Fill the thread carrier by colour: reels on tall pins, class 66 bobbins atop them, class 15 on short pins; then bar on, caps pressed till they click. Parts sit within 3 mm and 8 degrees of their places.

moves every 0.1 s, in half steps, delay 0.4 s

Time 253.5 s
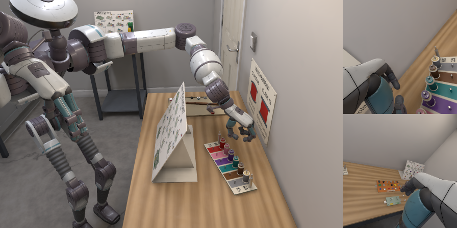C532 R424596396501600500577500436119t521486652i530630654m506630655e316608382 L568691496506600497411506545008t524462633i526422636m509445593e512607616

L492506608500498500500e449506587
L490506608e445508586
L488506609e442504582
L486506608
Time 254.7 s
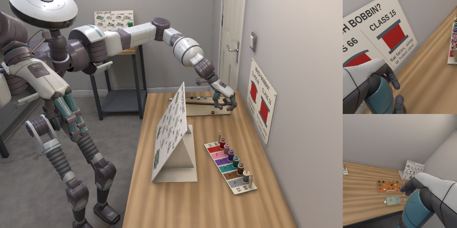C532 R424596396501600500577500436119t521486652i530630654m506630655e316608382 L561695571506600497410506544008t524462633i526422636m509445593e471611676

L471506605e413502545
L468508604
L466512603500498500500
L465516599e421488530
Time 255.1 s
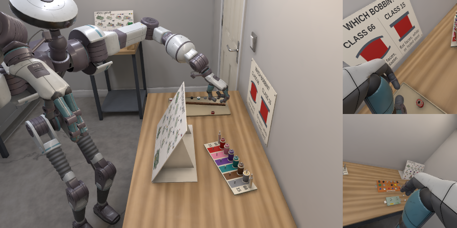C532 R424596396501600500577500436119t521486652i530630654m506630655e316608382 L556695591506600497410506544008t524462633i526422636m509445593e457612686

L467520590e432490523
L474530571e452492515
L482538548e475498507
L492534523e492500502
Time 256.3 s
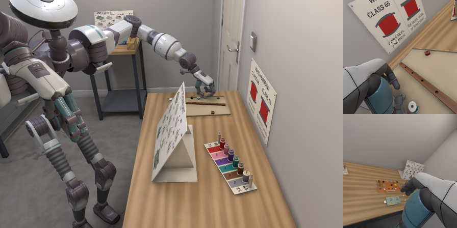C532 R424596396500600500577500436119t521486652i530630654m506630655e316608382 L544707628506600497410506543008t524462633i526422636m509445593e428611698

L500512500
L501512502
hold
L500504500
hold
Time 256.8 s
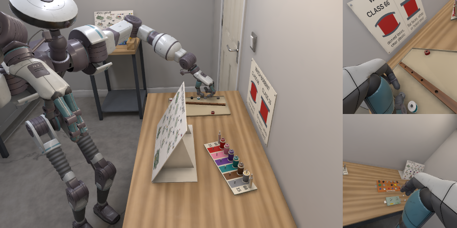C532 R424596396500600500577500436119t521486652i530630654m506630655e316608382 L544708628506600497410506543008t524462633i526422636m509445593e429611698

hold
Li500501499
Lt500497500i501505499
Lt500496501i501506500
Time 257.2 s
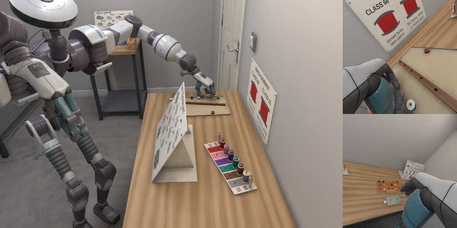C532 R424596396500600500577500436119t521486652i530630654m506630655e316608382 L544710628506600497410506543008t524462633i526422636m509445593e429611698

Lt500496500
Lt500501500i499500500
Lt500499499i500501499m500500499
Li500502498m500501496
L500490500t500498499i500503499
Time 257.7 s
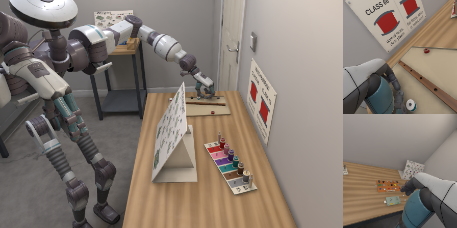C532 R424596396500600500577500436119t521486652i530630654m506630655e316608382 L544710628506600497410506543003t524459634i527426636m509445593e429611698

L501474498m500500496
L508462477t500497499m500500496e504500499
L518460445m500500496e525508493
L529466417m500500496e552512484
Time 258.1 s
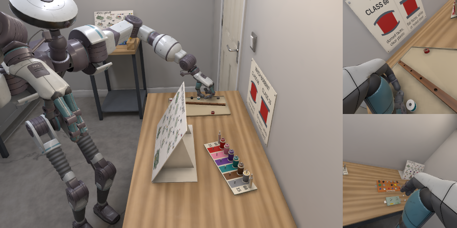C532 R424596396500600500577500436119t521486652i530630654m506630655e316608382 L544709628506600497410506543003t524460633i527426635m509446589e429611698

L534476404501500502500e568512477
L532484398m500499500e577512471
L534484395e582506467
L530488396m500500501e583502461
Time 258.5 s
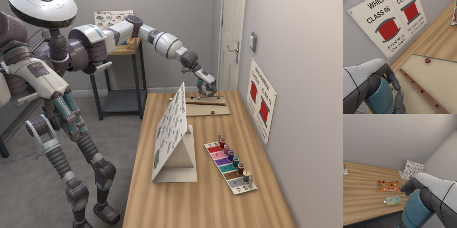C532 R424596396501600500577500436119t521486652i530630654m506630655e316608382 L548701618506600497410507543003t524459633i527427635m509446585e434611697

L527488395e582498457
L525490396e584498450
L527490393
L525490394
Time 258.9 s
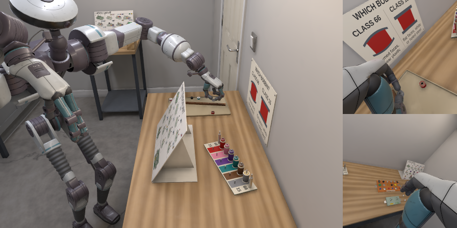C532 R424596396500600500577500436119t521486652i530630654m506630655e316608382 L555697595505600497410505543003t524459633i527427635m509445585e452613689

L523492394
L521490395
L521490395
L519490393
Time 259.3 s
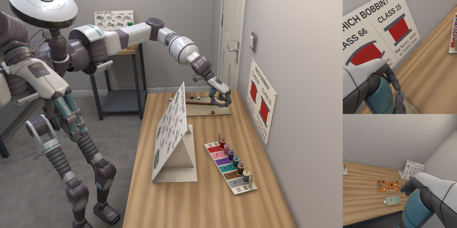C532 R424596396500600500577500436119t521486652i530630654m506630655e316608382 L560695572505600497410505543003t524459633i527427635m509446585e471612677

L516490392e570488421
L517490394e565486418
L517488394499502498500e561488413
L513490395e554490417
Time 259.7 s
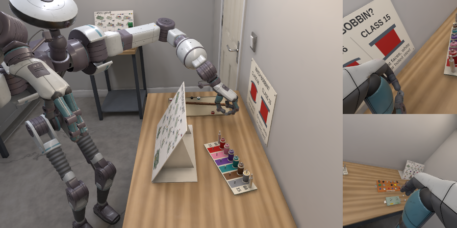C532 R424596396500600500577500436119t521486652i530630654m506630655e316608382 L564693548505600497410505543003t524459633i527427635m509446585e487610661

Re496496501 L510490394e551490413
L508490392e546492411
L508488392e543492405
L506490393e538494405
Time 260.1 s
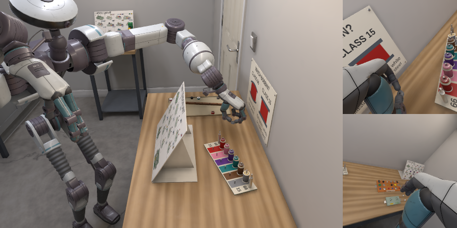C532 R424596396500600500577500436119t521486652i530630654m506630655e316608382 L567691528505600497410505543003t524459633i527427635m509446585e498607647

L505486391e532494406
L502488394e528498405
L500488392e524494400
L496492393e520498399
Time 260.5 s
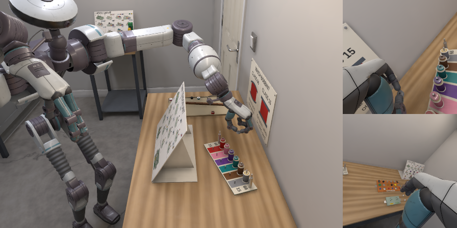C532 R424596396500600500577500436119t521486652i530630654m506630655e315608382 L569688501505600497410506543003t524459633i527427635m509446585e510605622

L495490391e514496401
L492494394e510498400
L489500397e505506405
L488510412e502508415
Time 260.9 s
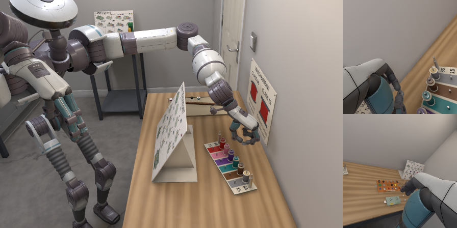C532 R424596396500600500577500436119t521486652i530630654m506630655e315608382 L569687480505600497410505543003t524459633i527427635m509446585e514604606

L488524435t501497499
L491528461499502498500m500500499
L496528486
L499518498
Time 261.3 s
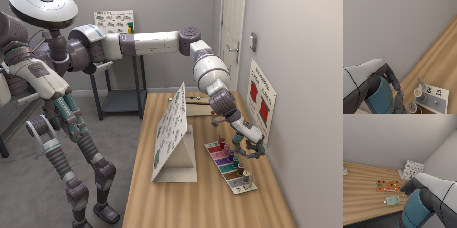C532 R424596396500600500577500436119t521486652i530630654m506630655e315608382 L567686455505600498410505543003t524459633i527427635m509446585e516605579

Lt500498499
Lm500500501
L500500500
hold
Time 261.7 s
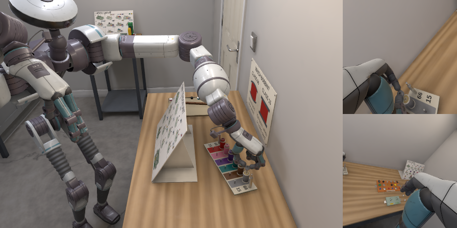C532 R424596396500600500577500436119t521486652i530630654m506630655e315608382 L566692450505600498410506544003t524459633i527426636m509446584e516608574

L500502500
L501502502
L499504502
L498508501
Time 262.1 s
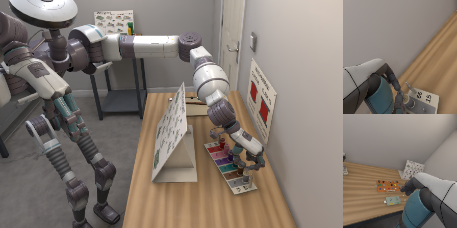C532 R424596396500600500577500436119t521486652i530630654m506630655e315608382 L565692450506600497411506544003t524459633i527427636m509446585e516608574

L500510500
L500510500
L500512500
L500512500
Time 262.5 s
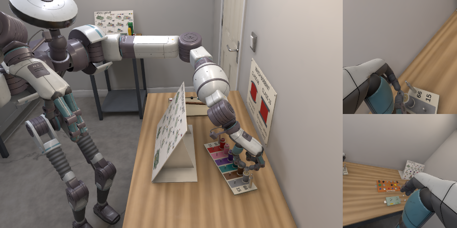C532 R424596396500600500577500436119t521486652i530630654m506630655e315608382 L565693451506600497411506544003t524459633i527427636m509446585e516608574

L500512500
L500512500
L500510500
hold
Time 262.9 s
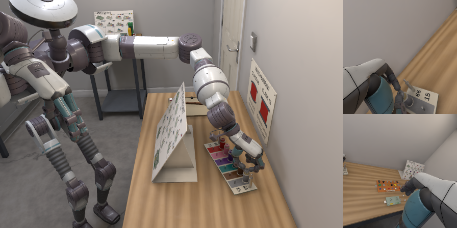C532 R424596396500600500577500436119t521486652i530630654m506630655e315608382 L565695451505600497411506544003t524459633i527427636m509446585e516610574

hold
hold
Lt500499500i500501500
Lt500501500i500499500
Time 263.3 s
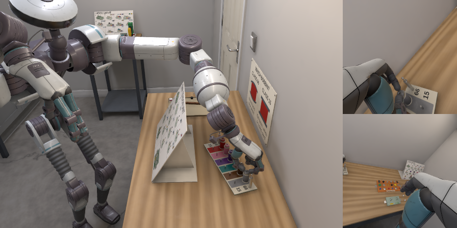C532 R424596396500600500577500436119t521486652i530630654m506630655e315608382 L565697450505600497411506544003t524459633i527427636m509446585e516611573

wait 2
Lt500503500i499496500m500500503
Lt500502500m500500505
Lm500500506
Li500499500m500500505
L501490502
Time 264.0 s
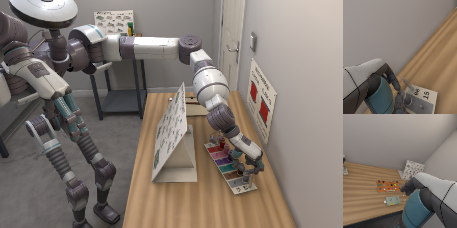C532 R424596396500600500577500436119t521486652i530630654m506630655e315608382 L565697450506600497411506544004t524460633i527426636m509446585e516611573

L501474504e501480504
L503464526500498500500
L506464559500496500500
L509476587501496502500
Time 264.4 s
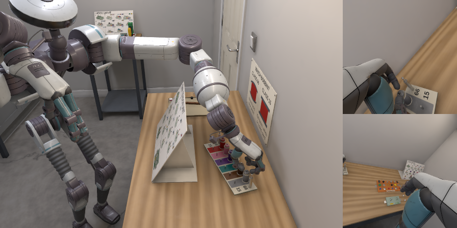C532 R424596396500600500577500436119t521486652i530630654m506630655e315608382 L565697451505600497411506544008t524462633i526422636m509446592e516611574

L511490601501496502500e498490590
L511502607501496502500e493492595
L508504606500496500500e488494594
L506504604500494500500m500500501
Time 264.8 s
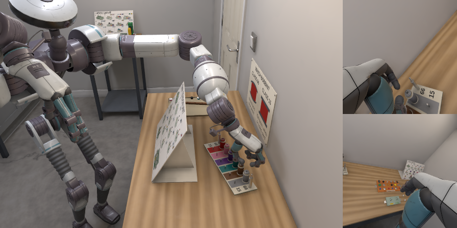C532 R424596395500600501577500436119t521486652i530630654m506630655e315608382 L566691457506600497410507543008t524462633i526422636m509446592e516607580

L504508605501494502500
L504510607501496502500
L506508606501496502500e473500590
L504506605501494502500e470498587
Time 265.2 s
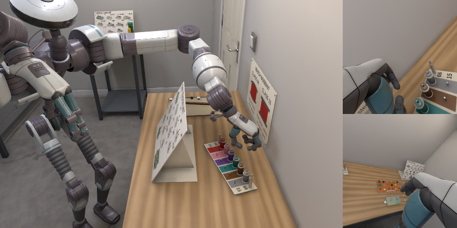C532 R424596396501600500577500436119t521486652i530630654m506630655e315607382 L569690482506600497408507539008t524462633i526422636m509446592e514605606

L502506605e465502586
L500506606502496499500e461504585
L500504606500494500500e458504582
L500508606501494502500
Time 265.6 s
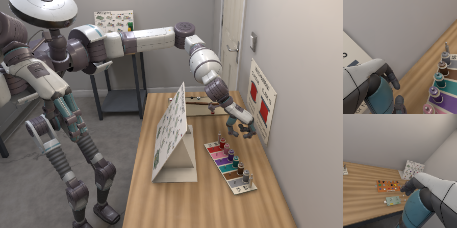C532 R424596396501600500577500436119t521486652i530630654m506630655e315608382 L570692503506600497407506536008t524462633i526422636m509446593e510606621

L500508606501496502500
L499506604500496500500
L498506606500496500500
L496504605501496502500
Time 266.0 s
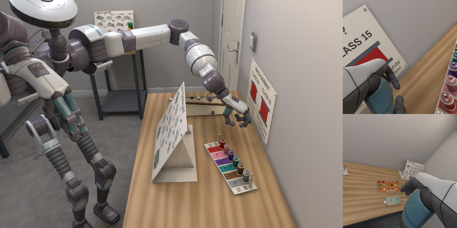C532 R424596396500600500577500436119t521486652i530630654m506630655e315608382 L570693529506600497406506532008t524462633i526422636m509446593e499608645

L496504605501494502500
L496504605500494500500
L494506605500496500500
L494506605500496500500
